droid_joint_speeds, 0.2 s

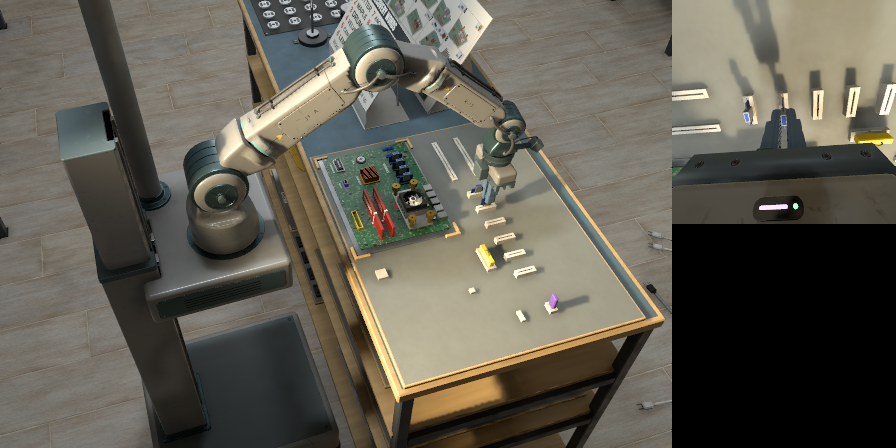R joints 2 51 -4 81 4 49 -6, 665 -48 58, 0 0 -100, -2 -100 0, 7. Torso joints 541. Base. Camera -25 -1017 1257, 20 63 -75, 95 -32 -1

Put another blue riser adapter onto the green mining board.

[-0.07, -0.33, -0.02, 0.08, -0.02, 0.25, 0.07, 1.00, 0.000, 0.000, 0.000, 0.00]
